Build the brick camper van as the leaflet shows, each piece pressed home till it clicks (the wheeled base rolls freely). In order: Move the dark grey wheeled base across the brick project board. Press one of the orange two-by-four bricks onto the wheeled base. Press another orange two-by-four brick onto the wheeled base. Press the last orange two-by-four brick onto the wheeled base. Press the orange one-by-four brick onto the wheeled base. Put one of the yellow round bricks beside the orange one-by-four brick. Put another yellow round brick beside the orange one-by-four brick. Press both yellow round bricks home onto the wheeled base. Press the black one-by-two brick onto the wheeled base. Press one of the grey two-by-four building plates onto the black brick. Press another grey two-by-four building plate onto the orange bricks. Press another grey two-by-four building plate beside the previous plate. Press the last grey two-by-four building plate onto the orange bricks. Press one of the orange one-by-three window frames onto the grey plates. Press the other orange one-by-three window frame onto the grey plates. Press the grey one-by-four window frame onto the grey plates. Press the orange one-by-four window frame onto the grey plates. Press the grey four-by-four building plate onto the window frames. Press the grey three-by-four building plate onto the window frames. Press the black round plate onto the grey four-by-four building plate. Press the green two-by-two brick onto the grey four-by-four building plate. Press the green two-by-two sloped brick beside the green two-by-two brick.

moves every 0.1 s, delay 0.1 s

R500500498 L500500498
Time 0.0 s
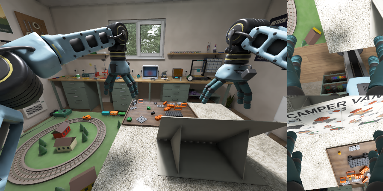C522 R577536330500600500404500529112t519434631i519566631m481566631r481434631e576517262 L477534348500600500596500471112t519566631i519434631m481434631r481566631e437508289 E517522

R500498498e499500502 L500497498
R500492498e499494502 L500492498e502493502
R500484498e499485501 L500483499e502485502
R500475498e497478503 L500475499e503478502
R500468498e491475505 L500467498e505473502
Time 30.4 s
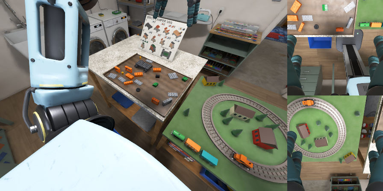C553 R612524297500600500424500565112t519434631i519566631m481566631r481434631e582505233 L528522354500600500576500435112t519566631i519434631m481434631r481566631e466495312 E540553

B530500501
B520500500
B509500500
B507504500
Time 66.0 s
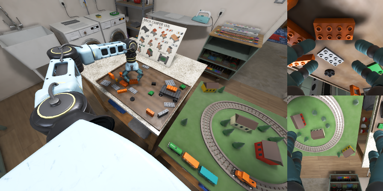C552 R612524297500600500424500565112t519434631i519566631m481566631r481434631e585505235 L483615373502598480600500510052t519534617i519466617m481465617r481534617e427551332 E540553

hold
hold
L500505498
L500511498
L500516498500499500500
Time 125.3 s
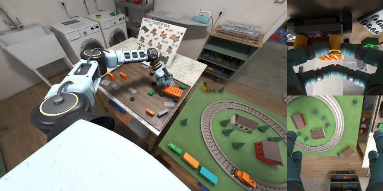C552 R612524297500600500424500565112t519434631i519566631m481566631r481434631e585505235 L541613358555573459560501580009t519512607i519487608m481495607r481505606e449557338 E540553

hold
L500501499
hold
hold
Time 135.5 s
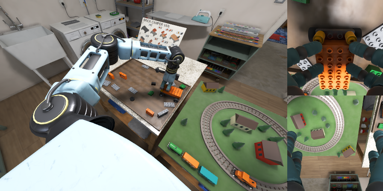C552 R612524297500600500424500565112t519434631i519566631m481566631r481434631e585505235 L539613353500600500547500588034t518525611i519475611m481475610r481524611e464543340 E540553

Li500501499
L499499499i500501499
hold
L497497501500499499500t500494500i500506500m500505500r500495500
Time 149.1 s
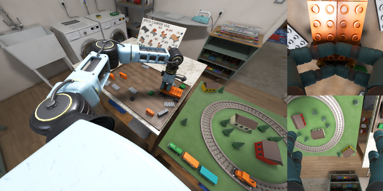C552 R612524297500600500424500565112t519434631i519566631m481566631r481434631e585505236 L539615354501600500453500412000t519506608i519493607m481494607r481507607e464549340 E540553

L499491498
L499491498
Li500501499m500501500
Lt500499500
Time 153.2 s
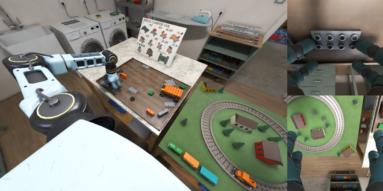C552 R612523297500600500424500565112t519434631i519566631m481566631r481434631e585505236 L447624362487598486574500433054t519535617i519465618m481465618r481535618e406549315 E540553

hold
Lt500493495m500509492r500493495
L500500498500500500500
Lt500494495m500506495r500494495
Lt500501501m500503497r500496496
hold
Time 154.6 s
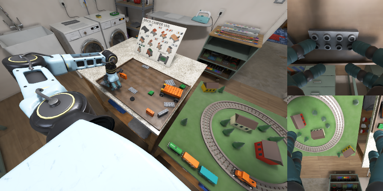C552 R612523297500600500424500565112t519434631i519566631m481566631r481434631e585505236 L447624362487598486574501433047t519529613i519466617m481479609r481522610e406549315 E540553

L502487499499501500500
L512472498499505500500
L528456497500512500500
L546450495500520500500
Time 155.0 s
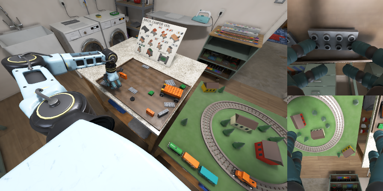C552 R612523297500600500424500565112t519434631i519566631m481566631r481434631e585505235 L448621362487598486573500432047t519529613i519466617m481482607r481519608e406549314 E540553

L560453494500527500500
L570463494500531500500
L575472494500534500500
L578480494500535500500
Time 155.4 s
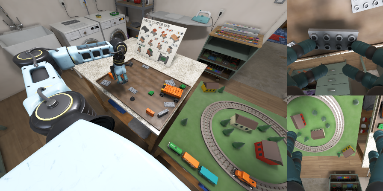C552 R613523297500600500424500565112t519434631i519566631m481566631r481434631e585505236 L465607361483598490553500415047t519529613i519466617m481482607r481519607e412548321 E540553

L580486493500536500500e558496537
Re498500501 L580491492500536500500e563495533
L581495492500536500500
L580500493500536500500
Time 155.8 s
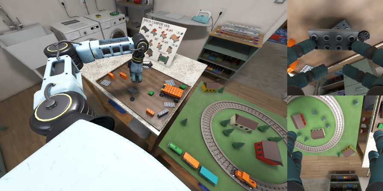C552 R612524297500600500424500565112t519434631i519566631m481566631r481434631e585505235 L490602360480598497516500401047t519529613i519466617m481482607r481519607e429548333 E540553

L580504493500536499500
L577510493500535499500
L571515493501532499500
L557518495501526499500
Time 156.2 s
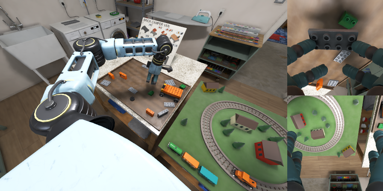C552 R612523297500600500424500565112t519434631i519566631m481566631r481434631e584505235 L515602358480598504477499403047t519529613i519466617m481482607r481519607e451547339 E540553

L539519496501518499500
L522516498500510499500
L510510499
hold
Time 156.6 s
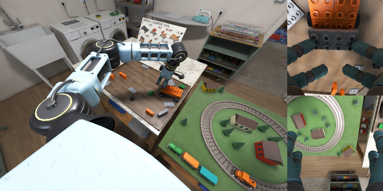C552 R612523297500600500424500565112t519434631i519566631m481566631r481434631e584505235 L530608357481598509454500411047t519529613i519466617m481482607r481519607e465549340 E540553

hold
hold
hold
L498501498502500499500
L498502496503500498500
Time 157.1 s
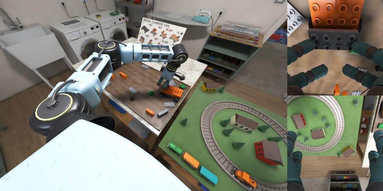C552 R612523297500600500424500565112t519434631i519566631m481566631r481434631e584505235 L532609357482598509453500412047t519529613i519466617m481482607r481519607e466550340 E540553

L497503496503500498500
hold
L499501498
L500501499
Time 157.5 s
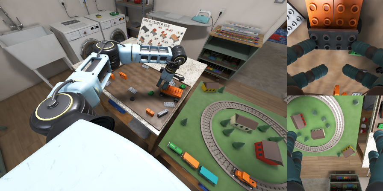C552 R612523297500600500424500565112t519434631i519566631m481566631r481434631e584505235 L531610357484598512453503412047t519529613i519466617m481482607r481519607e464550340 E540553

L500502499
L500503499
L500506499
L500510500
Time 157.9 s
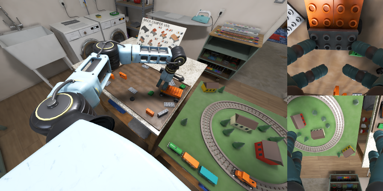C552 R612523297500600500424500565112t519434631i519566631m481566631r481434631e584505235 L531611357484598512453503412047t519529613i519466617m481482607r481519607e464550340 E540553

L500515501
L499518502500500501500
L499518503
L499515503
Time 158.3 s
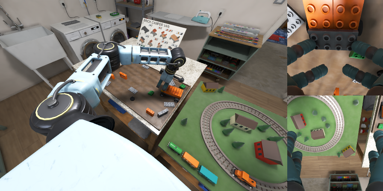C552 R612523297500600500424500565112t519434631i519566631m481566631r481434631e585505237 L532612357486598513453504412047t519529613i519466617m481482607r481519607e465551341 E540553

L498508502
L498502501
L498501500
hold
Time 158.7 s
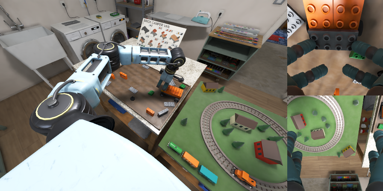C552 R613524298500600500424500565112t519434631i519566631m481566631r481434631e585505237 L532612358486598512453504412047t519529613i519466617m481482607r481519607e465551341 E540553

hold
hold
hold
hold
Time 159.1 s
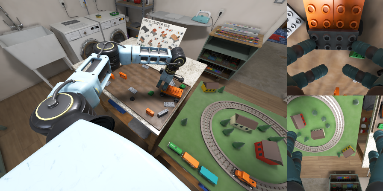C552 R612523297500600500424500565112t519434631i519566631m481566631r481434631e584505236 L531612357485598512453504412047t519529613i519466617m481482607r481519607e464551340 E540553

L499500499t500496498i500507498
L499498499t500499500i500499500
L498491499t500504503i500496503m500498500r500502500
L496483499500498501500t500508506i500494507m500496501r500504501
L482476498501487502500t500509507i500492511m500489507r500510506
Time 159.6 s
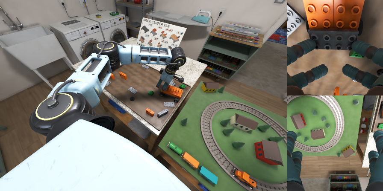C552 R612523297500600500424500565112t519434631i519566631m481566631r481434631e584505235 L531611357484598512453504412048t519530614i519466617m481481607r481519607e464550340 E540553

L467474497501475504500t500502501i500498502m500486510r500514509
L453480497501465505500i500504495m500488509r500512509e472491500
L446487497500460506500r500508505
L443495497499458506500m500496502
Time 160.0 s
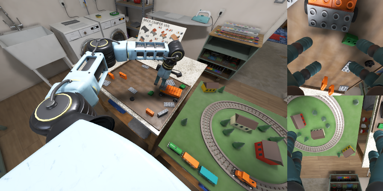C552 R612523297500600500424500565112t519434631i519566631m481566631r481434631e584505235 L523604356479597509472503404058t519535618i519461623m481469615r481531615e458548340 E540553

L442500497498457507500m500498501
L442505497497457507500i500501499
L442509496497457507500
L442514496496457506500
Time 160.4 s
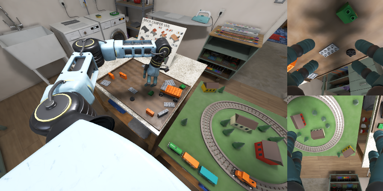C552 R612524297500600500424500565112t519434631i519566631m481566631r481434631e584505235 L505603355472596496518502402053t519534617i519465618m481466617r481534617e446548339 E540553

L444518497496458506500
L449524497496462505500
L456529497496467504500
L469528497498477503500
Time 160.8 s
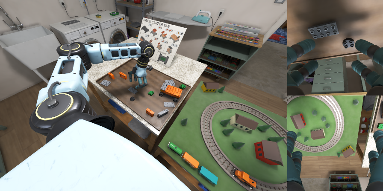C552 R612523297500600500424500565112t519434631i519566631m481566631r481434631e585505235 L487609354472594479561500420053t519534617i519465618m481466617r481534617e433550335 E540553

L482523498499486502500
L492514499
L497507499
hold
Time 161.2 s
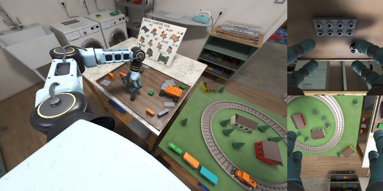C552 R612524297500600500424500565112t519434631i519566631m481566631r481434631e585505235 L479617354475592471576500435053t519534617i519465618m481466617r481534617e428552332 E540553

hold
hold
L500505498
L500511498
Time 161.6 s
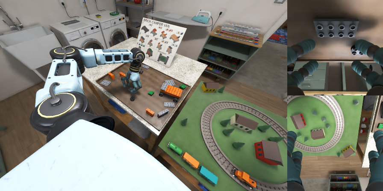C552 R612524297500600500424500565112t519434631i519566631m481566631r481434631e585505235 L479618354475592471576500435053t519534617i519465618m481466617r481534617e428552332 E540553

L500516498500499500500
L500517498
L500512499
L500506499
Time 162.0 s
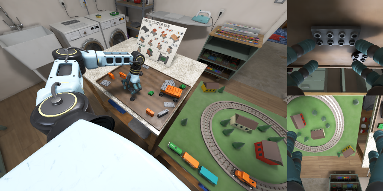C552 R612524297500600500424500565112t519434631i519566631m481566631r481434631e585505235 L479623354475592470577500436053t519534617i519465618m481466617r481534617e428553332 E540553

hold
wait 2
Lt500501501
L500501499500500500500t500494495m500507495r500494495
hold
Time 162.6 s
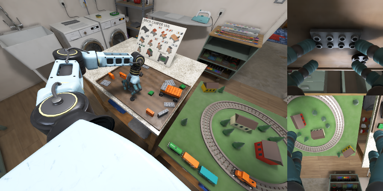C552 R612524297500600500424500565112t519434631i519566631m481566631r481434631e585505235 L479624354475592471577500436053t519534617i519465617m481466617r481534617e428553333 E540553

Lt500494495m500506495r500494495
Lt500501501m500504497r500496497
Lt500501501m500503497r500497497
Lt500499500m500501500r500499500
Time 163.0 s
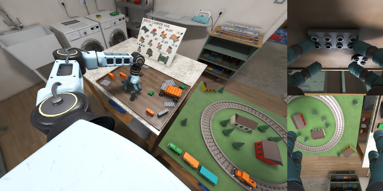C552 R612524297500600500424500565112t519434631i519566631m481566631r481434631e584505236 L479624354475592471577500436050t519530614i519464618m481472612r481528612e428553333 E540553

Lt500496498i500505499m500503499r500497499
Lt500493497i500509498m500505499r500494499
Lt500493497i500511498m500507498r500493498
Lt500493497
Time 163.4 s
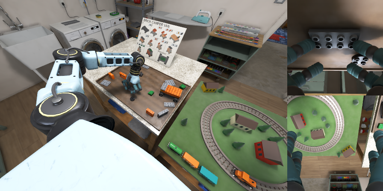C552 R612524297500600500424500565112t519434631i519566631m481566631r481434631e584505235 L479624354475592471577500436049t519531614i519465617m481475611r481524611e428553333 E540553

Lt500491495i500513494m500504497r500496497
hold
hold
hold
L500495499
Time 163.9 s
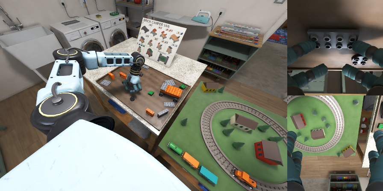C552 R612524297500600500424500565112t519434631i519566631m481566631r481434631e584505236 L479624354475592471577501436047t519530614i519467616m481481608r481518607e428553333 E540553

L501487499499501500500
L510471498499506500500
L523454498500515500500e517488509
L540447497500526500500
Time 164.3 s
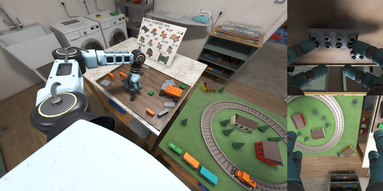C553 R612524297500600500424500565112t519434631i519566631m481566631r481434631e585505235 L480619354474592471575500433047t519529613i519466617m481481607r481518607e429553332 E540553

L553451497500534500500
L562462496500540500500
L566472496500544500500e565483514
L568481496500545500500e568475509
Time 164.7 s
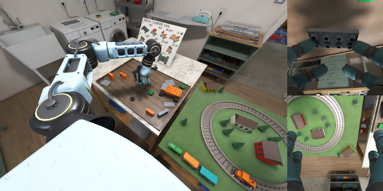C552 R612524297500600500424500565112t519434631i519566631m481566631r481434631e585505235 L497604354466592482545500411047t519529613i519466617m481481607r481518607e441549338 E540553

L569487497501546500500e569471503
L569492497501546500500e569475497
L569497497501546500500
L565505497501544500500
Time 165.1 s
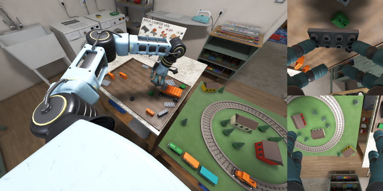C552 R612523297500600500424500565112t519434631i519566631m481566631r481434631e584505235 L519600354461592501495500400047t519529613i519466617m481481607r481518607e462541339 E540553

L558513497501539499500
L543520497501530499500
L525523498
L511520499
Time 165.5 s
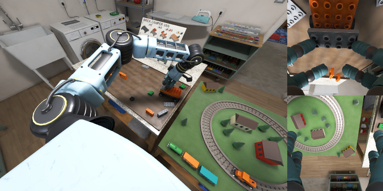C552 R612523297500600500424500565112t519434631i519566631m481566631r481434631e584505235 L536604353465592517456500410047t519529613i519466617m481481607r481518607e479540336 E540553

L503513499500503499500
hold
L499502499
hold
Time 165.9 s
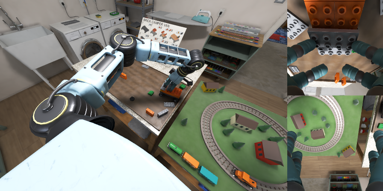C552 R612523297500600500424500565112t519434631i519566631m481566631r481434631e584505235 L538608353466592519452500412047t519529613i519466617m481481607r481518607e482542336 E540553

hold
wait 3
L498499500
hold
hold
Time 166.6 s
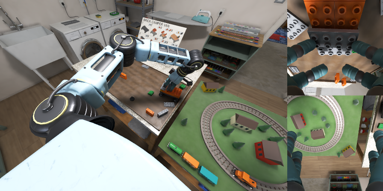C552 R612523297500600500424500565112t519434631i519566631m481566631r481434631e584505235 L538608354466592519452500412047t519529613i519466617m481481607r481518607e482542336 E540553

hold
hold
L498501498502500499500
L497502497504500497500t500493496i500514493
L497502497
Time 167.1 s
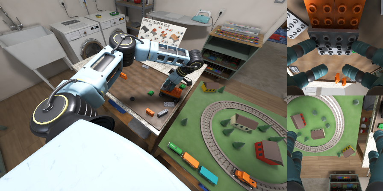C552 R612523297500600500424500565112t519434631i519566631m481566631r481434631e584505235 L538608354467592520452501412047t519529613i519466617m481481607r481518607e481542336 E540553

L497501497503500498500
L498501498
L499501499
L499502499
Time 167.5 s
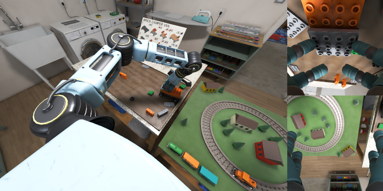C552 R612523297500600500424500565112t519434631i519566631m481566631r481434631e584505235 L537609353469592523452505412047t519529613i519466617m481481607r481518607e479542337 E540553

L499503499
L500506500
L500510500
L500514501
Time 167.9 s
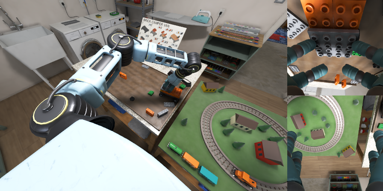C552 R612523297500600500424500565112t519434631i519566631m481566631r481434631e584505236 L537610353469592523452506412047t519529613i519466617m481481607r481518607e479542337 E540553

L500518502
hold
hold
L498508503
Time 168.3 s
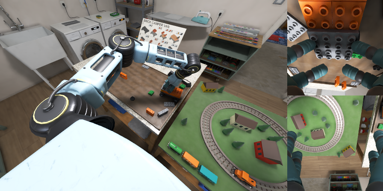C552 R613523297500600500424500565112t519434631i519566631m481566631r481434631e585505238 L539611355470593523452506413047t519529613i519466617m481481607r481518607e481544338 E540553

L497502502
L497500501
hold
hold
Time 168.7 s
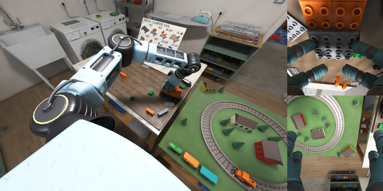C552 R613524297500600500424500565112t519434631i519566631m481566631r481434631e584505237 L538611354470593522452505412047t519529613i519466617m481481607r481518607e480543337 E540553

hold
hold
hold
L499500500t500496498i500507497
